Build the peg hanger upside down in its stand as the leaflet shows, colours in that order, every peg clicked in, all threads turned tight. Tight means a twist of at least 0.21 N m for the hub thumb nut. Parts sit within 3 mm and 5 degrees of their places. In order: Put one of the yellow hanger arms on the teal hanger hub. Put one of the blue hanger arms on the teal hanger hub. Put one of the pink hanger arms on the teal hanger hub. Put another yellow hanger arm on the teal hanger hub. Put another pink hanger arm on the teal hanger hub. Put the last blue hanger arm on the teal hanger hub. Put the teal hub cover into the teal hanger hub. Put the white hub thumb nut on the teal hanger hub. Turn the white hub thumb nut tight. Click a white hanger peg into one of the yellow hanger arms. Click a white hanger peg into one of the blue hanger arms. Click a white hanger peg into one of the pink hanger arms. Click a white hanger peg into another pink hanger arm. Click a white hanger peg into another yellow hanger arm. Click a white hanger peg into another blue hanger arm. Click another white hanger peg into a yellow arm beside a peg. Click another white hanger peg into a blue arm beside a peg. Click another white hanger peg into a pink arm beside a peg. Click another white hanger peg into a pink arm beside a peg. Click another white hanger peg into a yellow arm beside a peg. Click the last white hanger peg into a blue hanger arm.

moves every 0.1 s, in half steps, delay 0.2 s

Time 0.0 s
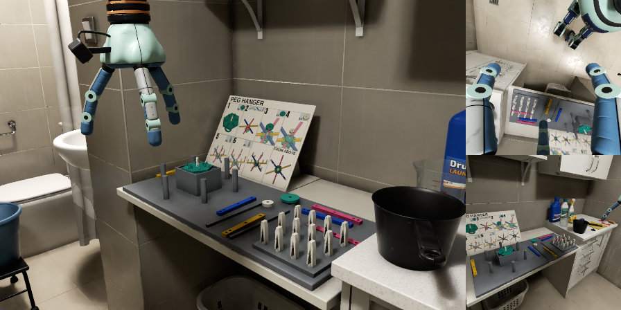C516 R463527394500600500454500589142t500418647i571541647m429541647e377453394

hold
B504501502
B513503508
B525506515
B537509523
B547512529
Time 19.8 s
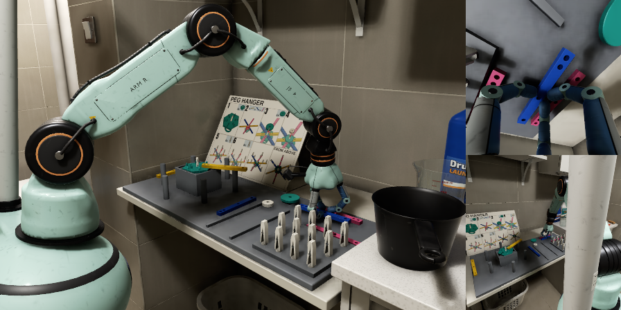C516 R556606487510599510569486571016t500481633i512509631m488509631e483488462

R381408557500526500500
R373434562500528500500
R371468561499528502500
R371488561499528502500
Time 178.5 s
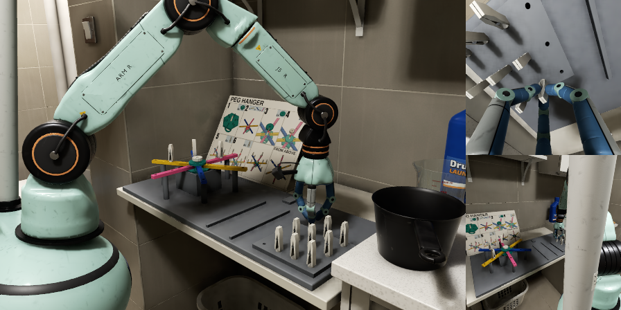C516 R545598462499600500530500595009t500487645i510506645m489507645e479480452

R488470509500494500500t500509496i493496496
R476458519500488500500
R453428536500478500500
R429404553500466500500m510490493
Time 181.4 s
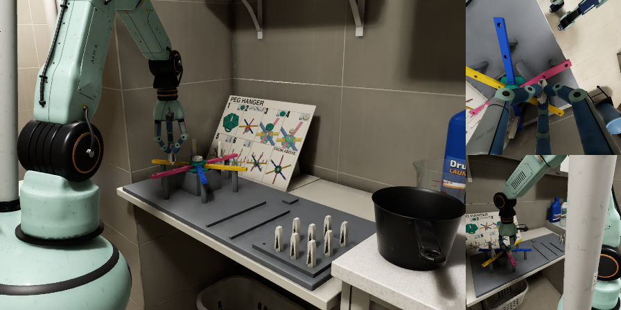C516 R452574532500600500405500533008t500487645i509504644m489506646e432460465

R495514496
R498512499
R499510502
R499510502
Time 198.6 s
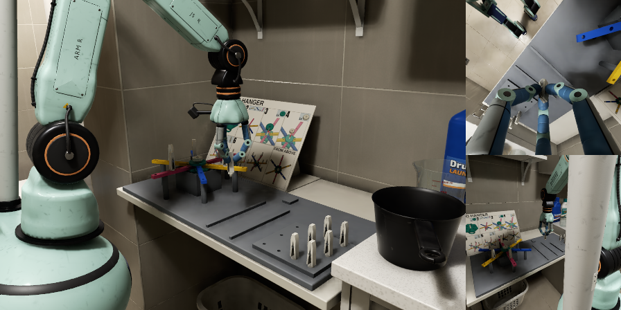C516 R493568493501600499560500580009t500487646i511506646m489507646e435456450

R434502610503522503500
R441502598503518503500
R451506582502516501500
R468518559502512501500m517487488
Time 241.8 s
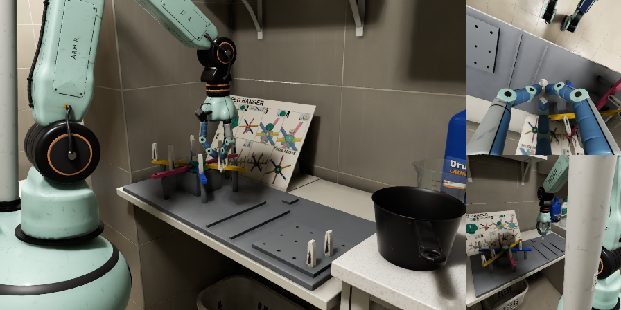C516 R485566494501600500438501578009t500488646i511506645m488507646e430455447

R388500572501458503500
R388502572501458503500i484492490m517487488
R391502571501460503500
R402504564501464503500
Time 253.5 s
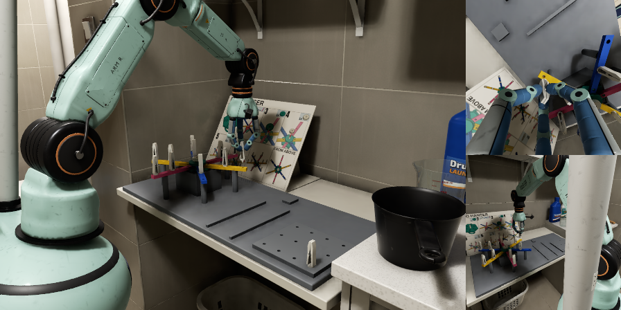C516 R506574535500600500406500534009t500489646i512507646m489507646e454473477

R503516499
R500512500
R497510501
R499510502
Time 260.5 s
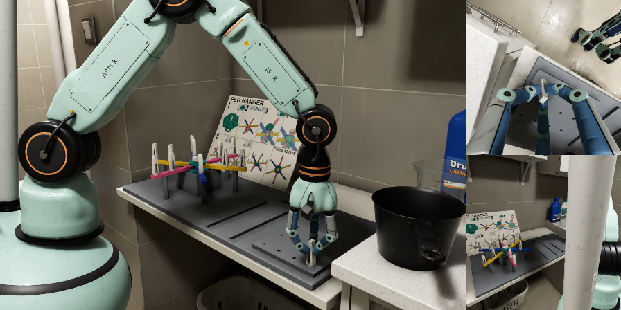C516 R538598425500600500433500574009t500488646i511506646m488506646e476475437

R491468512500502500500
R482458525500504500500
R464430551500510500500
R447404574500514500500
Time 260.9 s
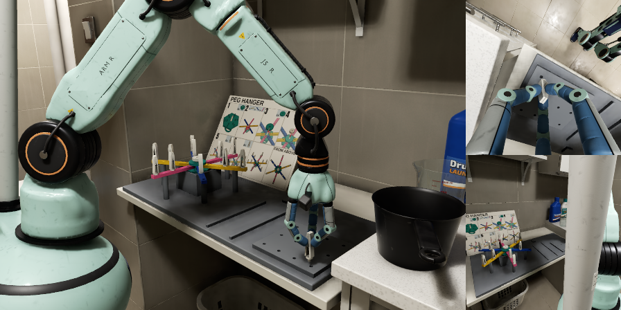C516 R536592428500600499434501575009t500488645i511506646m488506646e471471438

R431398596501516503500
R425412607501518503500
R421442612501520503500
R421472612501522503500
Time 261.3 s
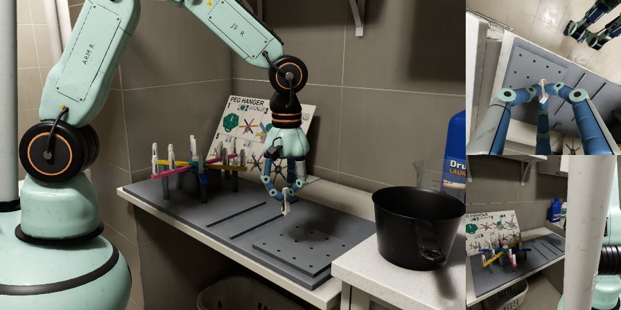C516 R522571447501600499443501582009t500488645i511506646m488506646e450460445

R421490612501522503500
R420498613502520501500
R420502613502520501500
R417502615501520503500m520491488
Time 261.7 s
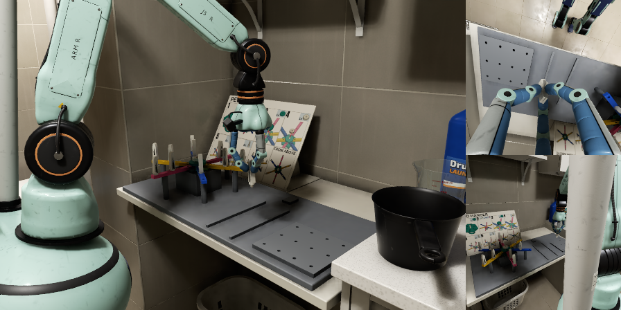C516 R505568471501600499457501590009t500488645i511506646m488506646e437456448

R418500613501520503500
R421500612504520501500
R429502602504518501500
R438506588501516503500
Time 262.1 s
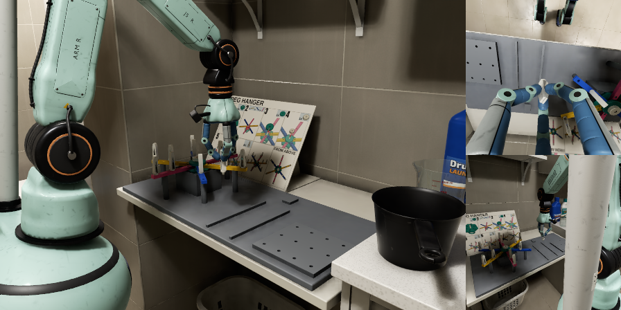C516 R488568496501600499471501596009t500488645i511505646m488506646e433456450

R458518561501512503500
R475530538504508501500
R487530517t500513493i480491487m521491487
R495520507
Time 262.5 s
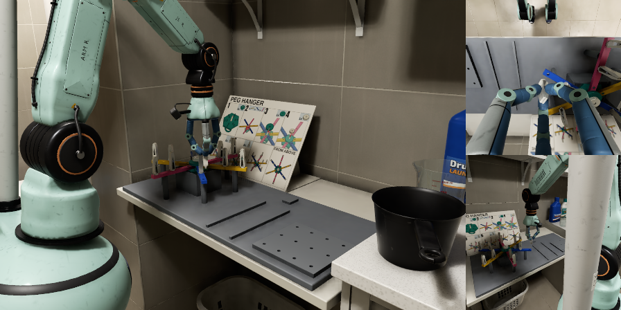C516 R478571510501600499480501598009t500488645i511505646m488506646e435457455

R499510502
hold
hold
hold
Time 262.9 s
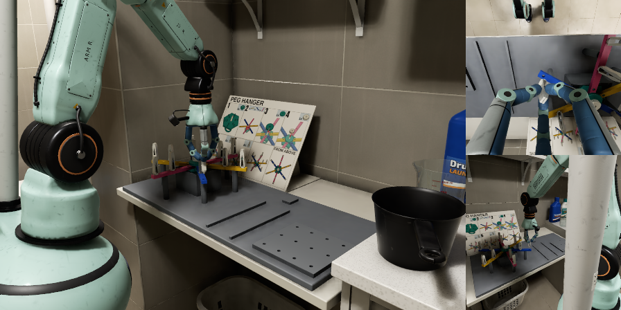C516 R477574511500600500480500598009t500488645i511506646m489507646e436458456

hold
R496508499
R495514496500498500500
R497514497
R500512500
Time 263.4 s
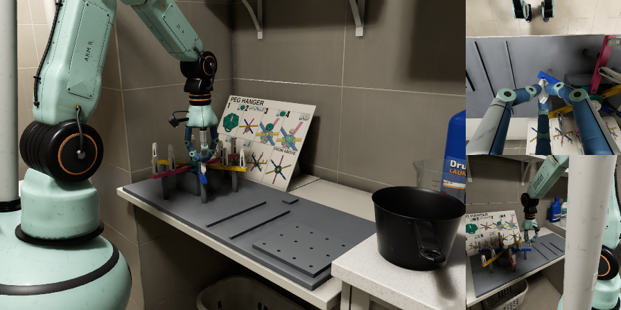C516 R477576510500600500479500598009t500488645i511506646m489507646e436458457

R501510503
R501510503
R502510501
R500510500
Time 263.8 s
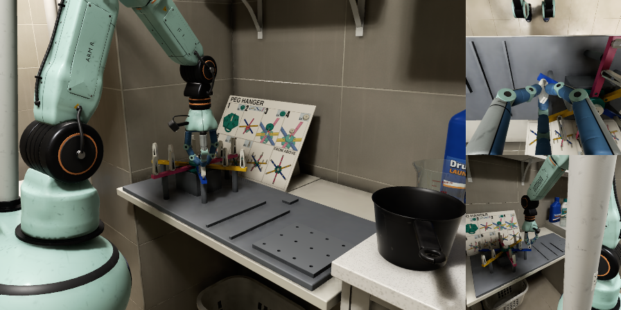C516 R477578510500600500479500598009t500488645i511506646m489507646e437458458

R500508500i479492487
R500506500
hold
hold
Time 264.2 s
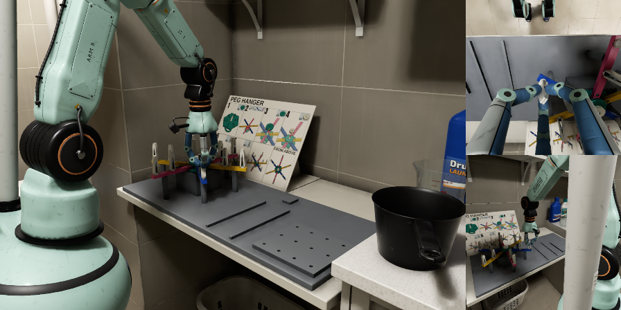C516 R477579510500600500479500598008t500489645i510506645m488507646e437459459

R500510500
R500514500
R500516500
R501516498
hold
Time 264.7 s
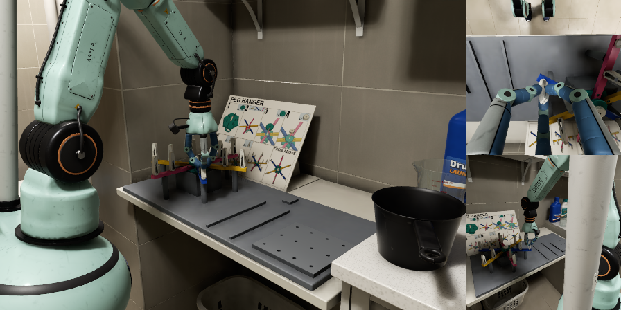C516 R477580511500600501479499598008t500489645i510506645m488507646e438459459

R498508499
R498504499
R500500500
hold
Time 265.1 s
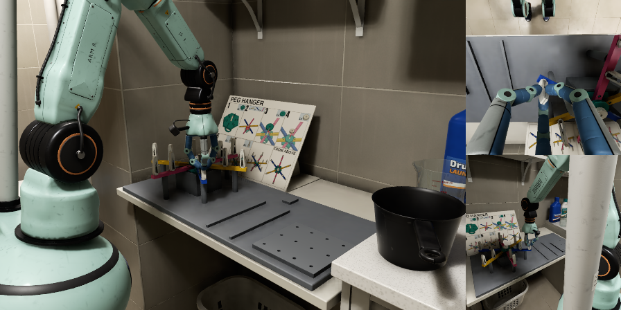C516 R477580510500600501479499598008t500489645i510506645m488507646e438459459

Rt500512494m522492486
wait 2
Rt500506497i489496494m512496494
R500500500t500500499i499500500m500499500
Rt500498500i502501500m498501500
R500498500t500496500i503502500m497502500
R500490500t500489501i509506500m491505500
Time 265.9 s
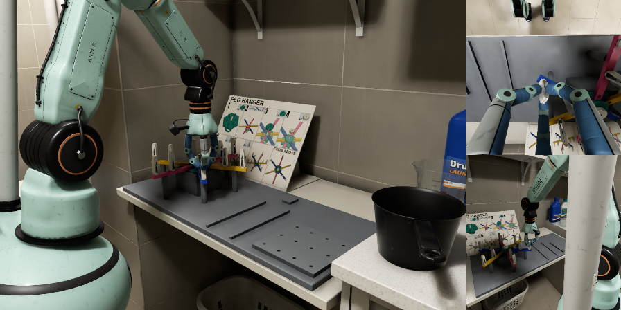C516 R477580510500600500479500598012t500487645i512507646m487507646e438459459

R501482498t500476501i522513500m479513500
R505470487t500477501
R512458468i515508500m486508500
R523430436t500493500m494503500
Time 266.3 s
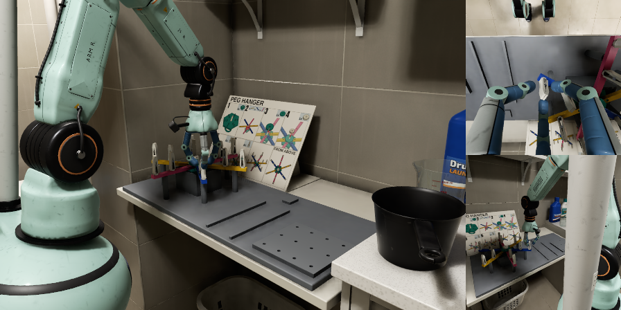C516 R477576509500600500479500598050t500467647i528516646m471517646e436458456

R532404407
R535406393
R533424397
R526454424
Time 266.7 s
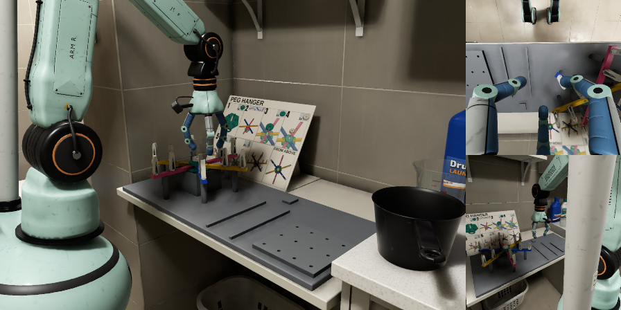C516 R483558491500600501479499598063t500460647i534520646m466520646e425453443

R517482455
R508496477
hold
hold
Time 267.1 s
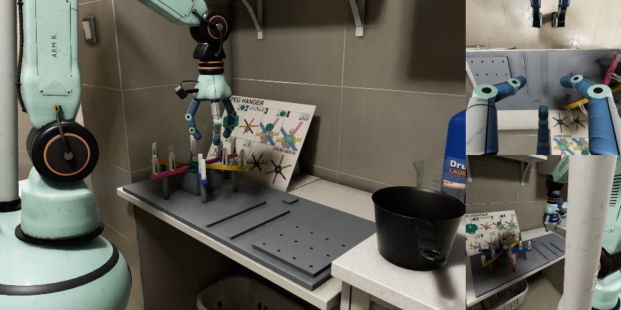C516 R487552480500600501479499598063t500460647i535520646m466520646e419453439

hold
hold
hold
hold
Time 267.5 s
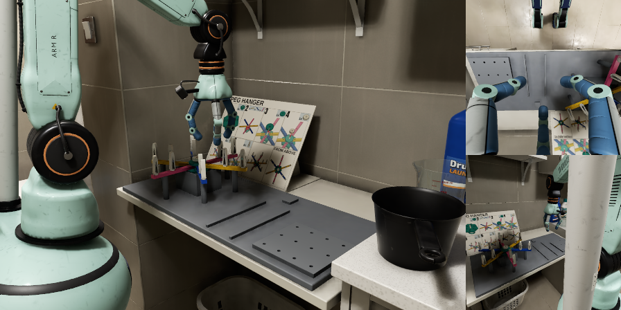C516 R487552480500600500479500598063t500460647i535520646m466520646e420453439

hold
hold
hold
hold
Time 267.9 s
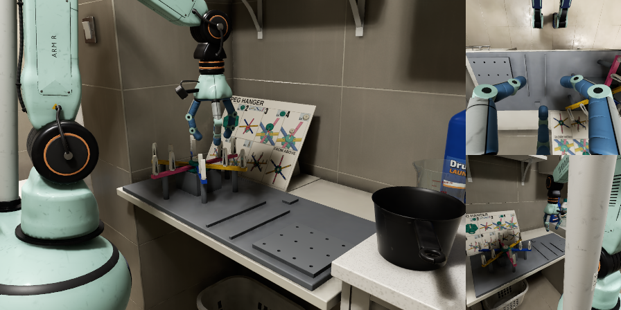C516 R487552480500600500479500598063t500460647i535520646m466520646e420453439

hold
hold
hold
hold
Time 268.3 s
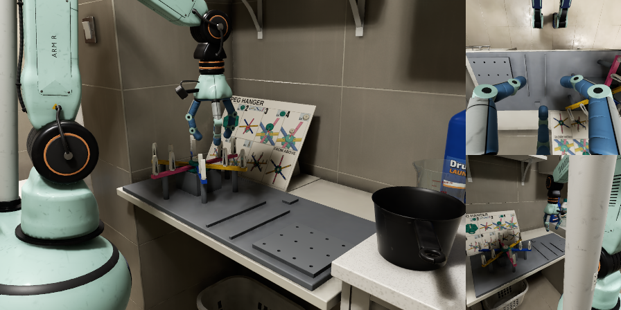C516 R487552480500600500479500598063t500460647i535520646m466520646e420453439

done
